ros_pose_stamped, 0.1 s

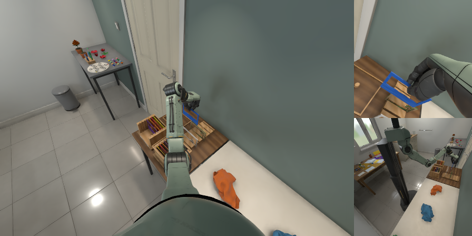R 768 130 260, 7 -8 -99, 83 -55 11, 0, tips 20 47 148, 31 65 150, 8 65 150, -14 51 67. Base. Head 17 47. Camera 106 23 889, 65 19 -74, 29 -96 0
pose: {position: {x: 0.7678, y: 0.1305, z: 0.2602}, orientation: {x: 0.882, y: 0.469, z: 0.011, w: 0.054}}
gripper: {position: 0.0000}
thumb: {thumb_x: 0.0196, thumb_y: 0.0471, thumb_z: 0.1481}
index: {index_x: 0.0310, index_y: 0.0646, index_z: 0.1496}
middle: {middle_x: 0.0080, middle_y: 0.0645, middle_z: 0.1499}
ring: {ring_x: -0.0135, ring_y: 0.0511, ring_z: 0.0671}
base: {forward: 0.0000, left: 0.0000, turn_left: 0.000}
head: {pan: 0.292, tilt: 0.827}

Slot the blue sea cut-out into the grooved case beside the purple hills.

pose: {position: {x: 0.7374, y: 0.1977, z: 0.2681}, orientation: {x: 0.881, y: 0.470, z: 0.000, w: 0.056}}
gripper: {position: 0.0004}
thumb: {thumb_x: 0.0206, thumb_y: 0.0586, thumb_z: 0.1443}
index: {index_x: 0.0299, index_y: 0.0599, index_z: 0.1481}
middle: {middle_x: 0.0075, middle_y: 0.0592, middle_z: 0.1476}
ring: {ring_x: -0.0135, ring_y: 0.0506, ring_z: 0.0675}
